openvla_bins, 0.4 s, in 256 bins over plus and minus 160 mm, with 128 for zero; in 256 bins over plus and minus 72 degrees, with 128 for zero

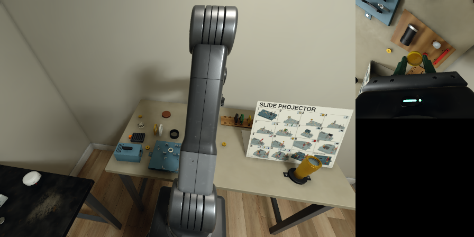R 181 -37 879, 0 71 70, -50 -61 62, 42. Base. Camera 751, 0 -71 -70

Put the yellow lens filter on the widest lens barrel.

188 151 89 128 128 128 74 128 128 128
